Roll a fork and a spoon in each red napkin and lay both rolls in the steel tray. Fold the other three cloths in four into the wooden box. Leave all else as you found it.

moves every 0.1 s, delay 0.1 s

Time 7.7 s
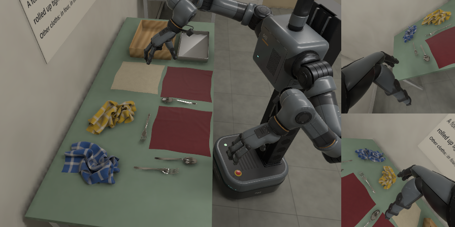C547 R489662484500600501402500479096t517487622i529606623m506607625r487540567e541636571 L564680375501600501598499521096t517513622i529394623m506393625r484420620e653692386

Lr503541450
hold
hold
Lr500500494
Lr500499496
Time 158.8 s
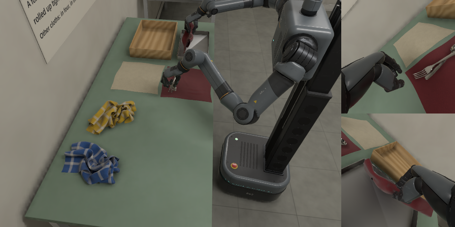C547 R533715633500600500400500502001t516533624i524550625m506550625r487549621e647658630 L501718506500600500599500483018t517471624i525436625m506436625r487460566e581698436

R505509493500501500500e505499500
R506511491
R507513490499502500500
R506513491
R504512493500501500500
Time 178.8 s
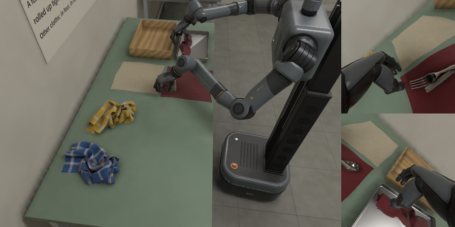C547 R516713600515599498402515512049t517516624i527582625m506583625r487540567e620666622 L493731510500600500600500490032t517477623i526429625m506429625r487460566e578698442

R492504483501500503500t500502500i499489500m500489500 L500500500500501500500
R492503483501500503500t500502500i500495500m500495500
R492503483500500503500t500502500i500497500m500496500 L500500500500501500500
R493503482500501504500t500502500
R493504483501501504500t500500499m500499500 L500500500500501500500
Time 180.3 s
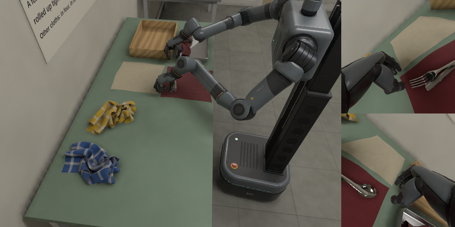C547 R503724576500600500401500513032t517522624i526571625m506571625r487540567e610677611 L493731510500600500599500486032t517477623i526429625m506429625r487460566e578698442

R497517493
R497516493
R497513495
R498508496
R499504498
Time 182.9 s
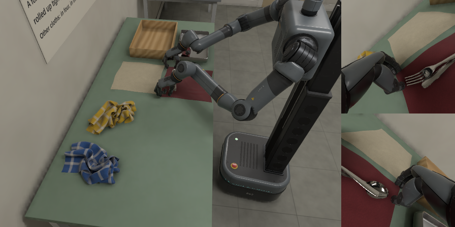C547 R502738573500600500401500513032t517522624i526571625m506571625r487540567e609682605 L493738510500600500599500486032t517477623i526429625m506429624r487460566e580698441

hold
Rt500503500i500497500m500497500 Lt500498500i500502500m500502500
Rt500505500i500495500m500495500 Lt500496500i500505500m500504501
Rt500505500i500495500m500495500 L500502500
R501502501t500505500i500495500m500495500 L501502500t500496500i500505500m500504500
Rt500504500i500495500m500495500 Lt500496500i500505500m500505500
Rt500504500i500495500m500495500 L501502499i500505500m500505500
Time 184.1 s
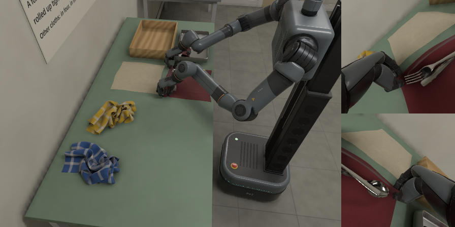C547 R502738572500600500401500513006t517534624i524557625m506557625r487540567e609682606 L494738510500600500599500486010t516469623i524442625m506442625r487460566e580699441

Rt500506500i499494500m500495500 Lt500495500i499506500m500505500
R501502501t500506500i499493499m500494500 L500502499t500495500i499506499m500505500
Rt500506500m500494500 L501502499t500495500i499507499m500505500
Rt500508499 Lt500494500m500505500
Rt501510497i499494498m500496498r500500499 Lt500494500m500504500
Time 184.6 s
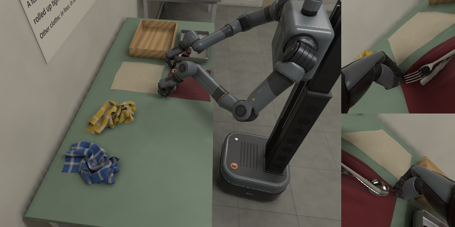C547 R503737572500600500401500513000t517537625i524552625m506550626r487540567e610682606 L495738510500600500599500486000t517464624i524450625m506448625r487460566e581699441

Rt502517494i499491496m500492495r500500497 Lt500493500
Rt502522492i499488495m500490494 Lt500491499
R500503501r500500497 Lt500492498i500501500m500504498
Rr500500497 Lt501487495i500505498m500506497r500500498
Rr500500497 Lt502482493i499509497m500508496r500500497
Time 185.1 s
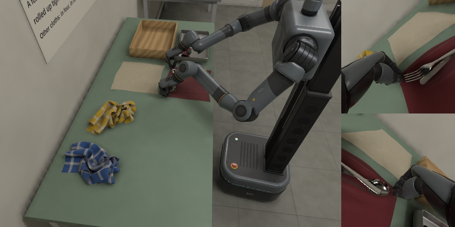C547 R503737572500600500401500513000t516538625i524552625m506549625r487540563e610683606 L495738510500600500599500486000t517459625i524450625m506452625r487460566e581699441

Rr500500497 Lt502481492i499510496m500508495r500500497
Rr500500497 Lt502482493r500500497
Li499509496m500507496
Rr500501498 L499501500t502492496i500501499m500499498r500500499
Rr500501498 Lt501509499i501489501m500487501r500500503
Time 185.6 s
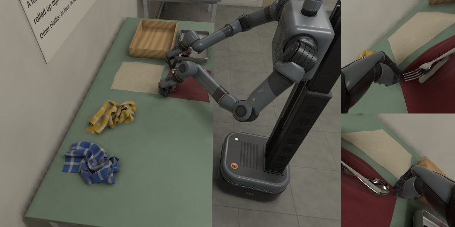C547 R503737572500600500401500513000t516539625i524552625m506549625r487540559e610683606 L495738510500600500599500486000t516458624i524450625m506453624r487459562e581699441

L499500500t500520500i502478500m500478502r500500505
Rr500501499 L500499500t500523501i502479500m500477501
L500499500t500515501i502481499r500500502
Rr500502499 L499498500t500506500i501493499m500492499
Li500499500m500498500
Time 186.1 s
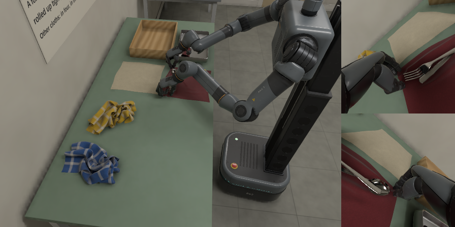C547 R503737572500600500401500513000t516539625i524552625m506549625r487542557e610682606 L495738510500600500599500486037t517480624i526424624m506427625r487460567e581699440

L499498500
Li500502500
L500499500i500501500
L500499501
L500499500
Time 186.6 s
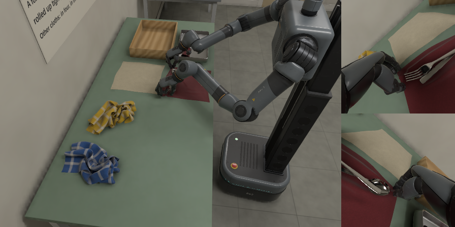C547 R503737572500600500401500513000t516539625i524552625m506549625r486543556e610682606 L495737510500600500599500486038t517480624i526426624m506426625r487460567e581699440

L499499500
hold
L499500500
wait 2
L499501501
L499503501
L500504502
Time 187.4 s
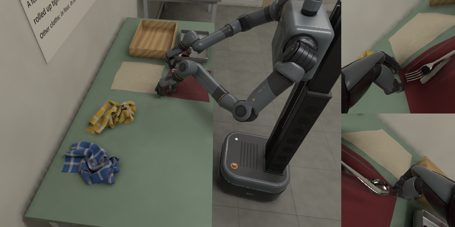C547 R503737572500600500401500513000t516539625i524552625m506549625r486543556e610682606 L495737510500600500599500486038t517480624i526426625m506426625r487460567e580699441

L500505502
L499505501
L499504501
hold
hold
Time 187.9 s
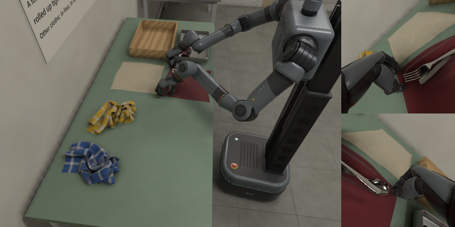C547 R503737572500600500401500513000t516539625i524552625m506549625r486543556e610682606 L495738511500600500599500486038t516481624i526426625m506426625r487460567e581699441

L500503500t500497500i500502500m500503500
Lt500494500i500505500m500506500
hold
Lt501494500i500505500m500506500
L499503500t501495500i500505500m500506500
Lt501495500i500505500m500506500
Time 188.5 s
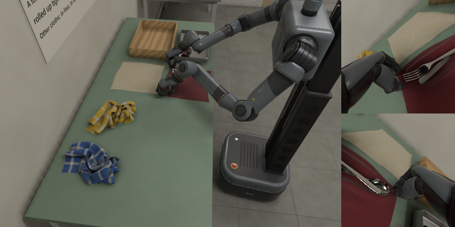C547 R503737572500600500401500513000t516539625i524552625m506549625r486543556e610683606 L495738511500600500599500486025t516476624i525433625m506435625r487460567e580699441

Lt500494500i500505500m500506500
Lt500494500i500505500m500506500
Lt500494500i500505500m500506500
Lt500493500i500505500m500506500
Lt500493499i500505500m500506499
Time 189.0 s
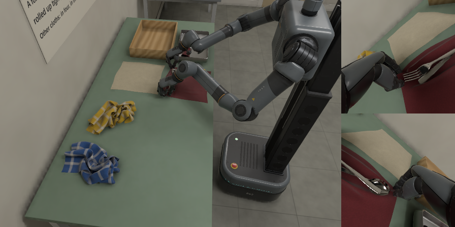C547 R503737572500600500401500513000t516539625i524552625m506549625r486543556e610683606 L495738511500600500599500486011t516469624i525440625m506444625r487460567e580699441

Lt501492499i500505500m500506499
Lt501493500i499505500m500506500
Lt500494500i499506500
Lt500494500i499506500m500503500
Lt500492499i499507498
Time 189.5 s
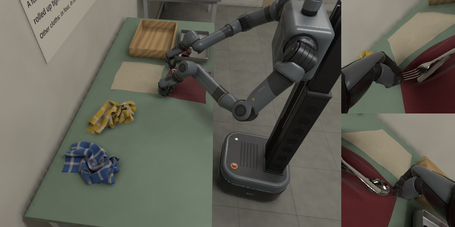C547 R503737572500600500401500513000t516539625i524552625m506549625r486543556e610683606 L495738511500600500599500486000t517463625i524447626m506450625r487460567e580699441

Lt500493498i500504498m500503498
Lt501488496i499506498m500505497r500500498
Lt501484495i499508498m500507497r500500497
Lr500500497
Lr500500497
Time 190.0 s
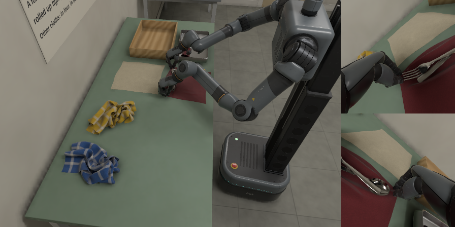C547 R503737572500600500401500513000t516539625i524552625m506549625r486543556e610683606 L495738511500600500599500486000t516462625i524448625m506452625r487460564e580699441

Lr500500497
Lr500500497
Rt503524491i499486495m500489494 Lt502483494i499510496m500507496r500500497
R499502501t504530487i499483493m500486492 L499503499t503475490i499514495m500510494
R499501501t504531487i499482493 L499502499t504469487i499517493m500513492r500499498
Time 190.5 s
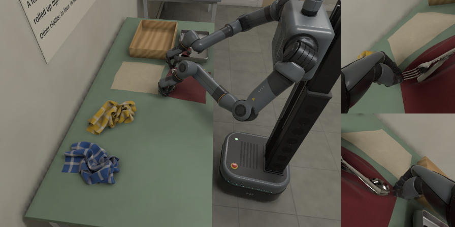C547 R503737572500600500401500513000t516539625i524552625m506549625r486543556e610683606 L495738511500600500599500486000t516461625i524447625m506452625r487459560e580699441

R499499502500501501500t504531486 L498500498500500501500r500499498
R498497502 L498497498
R498495501500500501500 L498495499500500502500r500499498
R498495501501500502500 L498495499
R498495501 L499495498500500501500t504472487r500499499
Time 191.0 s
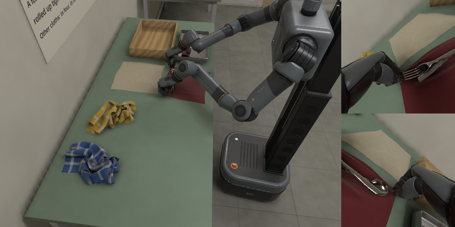C547 R502736573498600500401498514000t516538625i524550625m506549625r486543556e610682606 L494737510498600500599502486000t516459624i524446626m506458622r487458557e581699441

R499495501500500501500 L499495498500500501500
R500495501500500502500 L500496499500500502500
R502496500500500503500 L501495499500500503500
R503496499501500503500 L503495499501500504500
R504496500501500503500 L504496499501500503500
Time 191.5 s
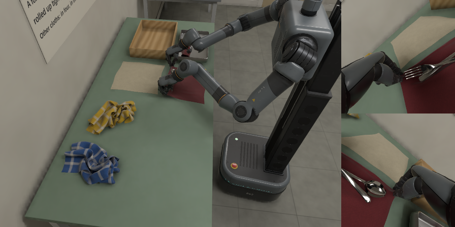C547 R502733573494600501401494514000t516538625i524550625m506549625r486543556e611683607 L494734510493600501599507486000t516459624i524446626m506458622r486457556e582699439

R504496500500500504500 L504496499500500503500
R503496500500500504500 L503495500500500504500
R503496500501500503500 L503495500501500504500
R503495500501500503500e505498505 L503496499501500503500
R503495499500500503500 L503496499500500503500
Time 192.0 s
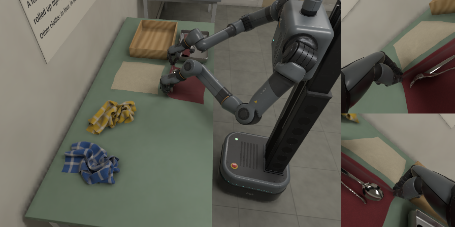C547 R503731573488599502402488514000t516538625i524550625m506549625r486543556e614684608 L495732510487599502598513486000t516459624i524446626m506458622r486457556e584700437

R503496499500500504500 L503496499500500503500
R503498500501500503500 L502497499500500503500
R503498500 L502498499500500502500
R501499500500500501500
hold
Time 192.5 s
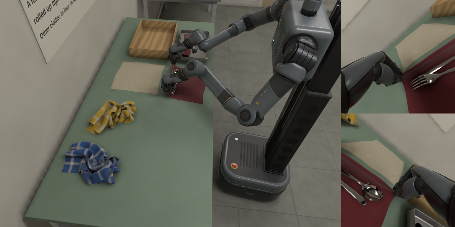C547 R505730573483598502402483514000t516538625i524550625m506549625r486543556e617684610 L496730509483598502598517486000t516459624i524446626m506458622r486457556e586701436

hold
hold
hold
hold
R502499500500500501500 L502499500501500501500
R504499500500500502500 L504499500501500502500
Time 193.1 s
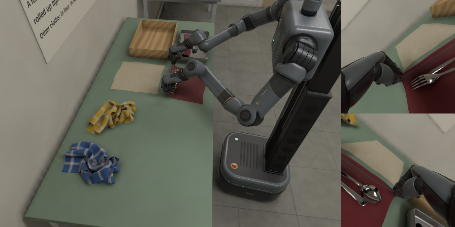C547 R505730573482598502403482514000t516538625i524550625m506549625r486543556e618684610 L496730509483598502598517486000t516459624i524446626m506458622r486457556e586701436

R506500499501500503500 L506500499500500504500
R508500499501500504500 L507500499500500505500
R508500499501500505500 L508500499501500505500
R508500499501500505500 L508499499501500505500
R508499499501500505500 L508500499501500505500e507501492
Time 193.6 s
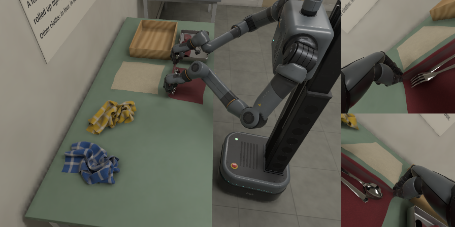C547 R508729572476597504404475513000t516538625i524550625m506548625r486543556e623686610 L500729509475597504596525487000t516459624i524446626m506458622r486457556e591703433

R508499499500500505500 L508500499501500505500
R508500498500500505500 L508500498500500504500
R508500499501500505500 L508500498500500504500
R508501499501500504500 L508500499501500504500
R508501499501500504500 L508501499501500504500
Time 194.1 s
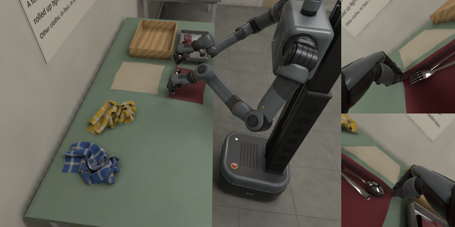C547 R511729572468594505406467513000t516538625i524550625m506548625r486543556e629689610 L503729508468595504594533487000t516458624i524446626m506458622r486457556e594703430

R508502499500500503500 L508501499500500503500
R508502499500500503500 L508502499500500503500
R507502499501500503500 L507502499501500503500
R507503499501500503500 L507503499501500503500
R507502499500500503500 L507502499500500503500
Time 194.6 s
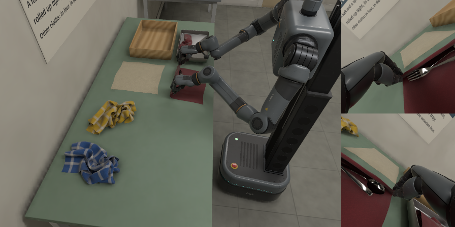C547 R515730571462592506409461513000t516538625i524550625m506548625r486543556e634691610 L507730508462592505591539487000t516458624i524446626m506458622r486457556e599704428

R508502499500500503500 L507502499500500503500
R508501499500500503500 L507502499500500503500
R508502498501500503500 L507502499500500503500
R507502499501500503500 L507502499501500503500
R507502499500500503500 L507502499501500503500
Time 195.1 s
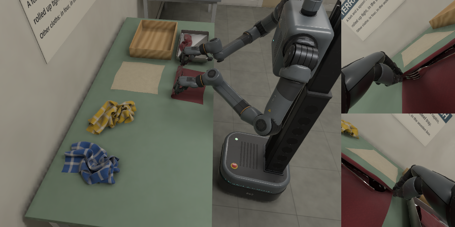C547 R520731570456590507411456512000t516538625i524550625m506548625r486543556e641693608 L511731507456590506589544488000t516458624i524446626m506458622r486457556e604705426

R506501499500500502500e506500501 L506502499
R504501499 L504502499500500501500
R502501500500500501500
hold
hold
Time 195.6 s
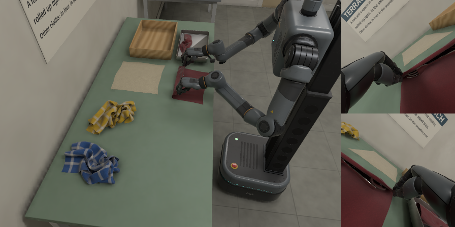C547 R522731570453588506413453512000t516538625i524550625m506548625r486543556e643694608 L513732507454588506588547488000t516458624i524446626m506458622r486457556e606705425

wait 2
R501501500 L501501500500500501500
R502502500 L502502499
R503504499501500501500 L502503499500501501500
R504505499501501502500 L502503499500501501500
R504505499500501502500 L503504498500501502500
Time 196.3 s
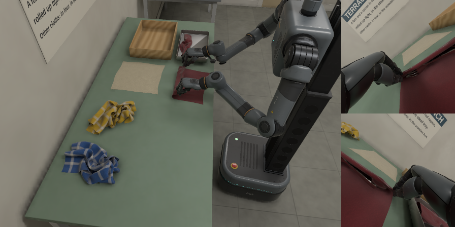C547 R523733570453588507413452512000t516538625i524550625m506548625r486543556e645695607 L514733507452588507587548487000t516458624i524446626m506458622r486457556e607705425

R504504499 L503504498
R504504500500501501500 L502504499
R503503500 L501503500501500501500
hold
hold
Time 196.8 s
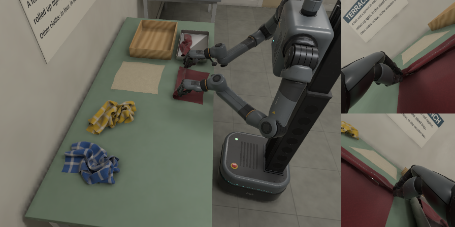C547 R525735569451587508414450514000t516538625i524550625m506548625r486543556e647696606 L515735507450587508586550487000t516458624i524446626m506458622r486457556e608705424

hold
Li498519492
Rt503526489i499488495m500491494r500499502 Lt503478490i499515494m500503497r500500501
Rt502510495i500500499m500502497r500498505 Lt502493496i500504498m500492501r500501505
Rt501495498i501506499m500514500r500499507 Lt501509499i501492499m500483502r500502507
Rt500491499i501513500m500515500r500498508 Lt500513500i501492498m500486502
Rt500489500i501516500m500513501r500499505 Lt499515501i501490499m500486503r500501505
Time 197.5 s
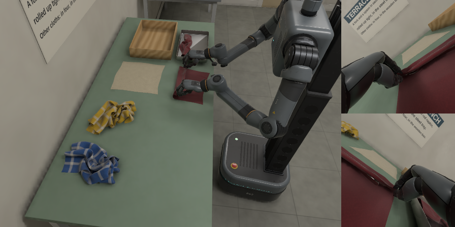C547 R525735570451587508414450514002t517537623i524554624m506557624r487541562e647696606 L515734507450586508586550487000t517461623i524442625m506446623r487459562e608705424

Rt500494500i501509500m500505500r500499503 Lt500507501i501494500m500492501r500501504
Rt500498500i500502500m500501500 Li500498500r500500503
Ri500498500m500499500 Lt500499500
Li500501500
Rt500501500
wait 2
R502499502500499499500 L501499497499501499500
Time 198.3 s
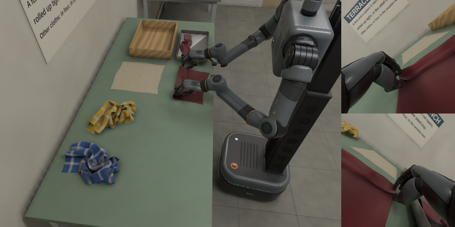C547 R525735570451587508414450514018t517530623i525564625m506564624r487540567e647696606 L515734507450586508586550487018t517471624i525436624m506436624r487460567e608705424

R504498503500499498500 L503498495499501498500
R506497505500499497500 L505498493499501496500
R507497507499498496500 L506497491499502495500
R507495507499497494500 L507495491499503494500e498493486
R507493504499496493500 L507493492499503493500e496492486
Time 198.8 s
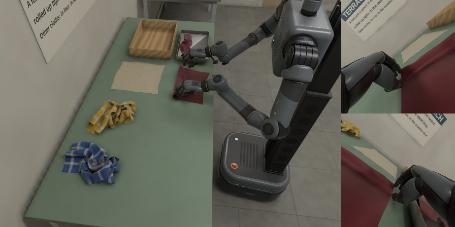C547 R528734572456589506411455512018t517530623i525564625m506564624r487540567e648691611 L517733503456590508588544484018t517471624i525436624m506436624r487460567e609703419

R506489499500495490500 L506490493498505490500
R506486496500493487500 L507487495496506488500
R505485495499491485500 L507485496496507486500
R505486494499491485500 L507485496496507486500
R504487495500493488500 L506488497496506489500
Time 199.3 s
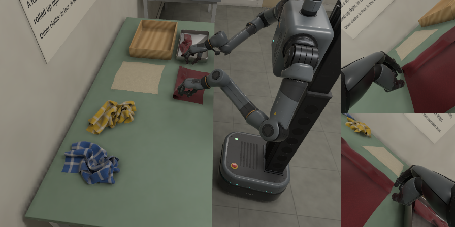C547 R531727571476597501403476500018t517530623i525564625m506564624r487540567e640677622 L521727500477597507593524473018t517471624i525436624m506436624r487460567e602697413

R504491496500495491500 L504491498497505492500
R503495498 L502494499
hold
R500499500
hold
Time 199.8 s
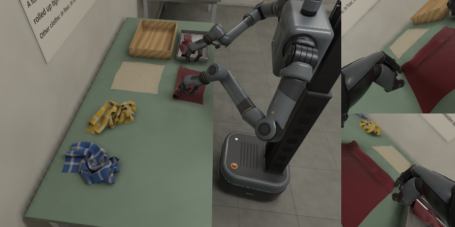C547 R533724570486599499401486495018t517530623i525564625m506564624r487540567e638673624 L523724499486599505593514466018t517471624i525436624m506436624r487460567e599696412

Rt500496500i500503500m500503500 L500500500500501499500t500503500i500497500m500497500
R502500498500497499500t500491500i501509500m500509500 L502500500500504499500t500509500i501491500m500491500
R505500497500493499500e500489505 L504500500499507500500
R508500495501488499500 L506501500499512499500
R510501493501485499500 L508501501499516498500
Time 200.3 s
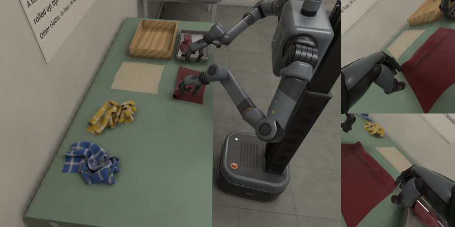C547 R535724568487599499402487484035t517521623i526573625m506573625r487540567e638669626 L525725499488599505589513456035t517479624i526427624m506427624r487460567e598693409

R510501492501484498500 L509500501498518499500
R510500492501484498500 L509500501498518499500
R510500492501483498500 L508501501498517498500
R511501492501483498500 L508500501498517498500
R511500493501484498500 L509500500499518498500
